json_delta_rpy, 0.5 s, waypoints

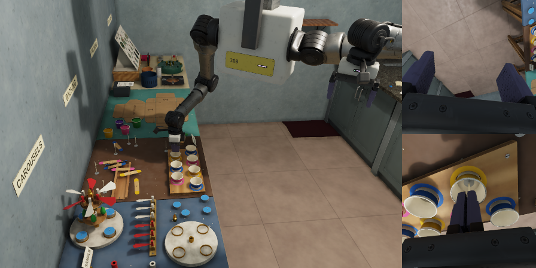R 163 -315 78, 0 0 -100, -91 -42 0, 1. L 368 402 627, 0 0 -100, 0 -100 0, 94. Base. Camera 1298 408 1000, -76 -39 -53, -47 88 3

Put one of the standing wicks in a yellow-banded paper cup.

{"right": {"position": {"x": 0.0, "y": -0.1, "z": -0.1}, "rotation": {"roll": 0.0, "pitch": -0.1, "yaw": 0.0}, "grip": 0.21}, "base": {"forward": -0.2, "left": 0.0, "turn_left": 0.0}}
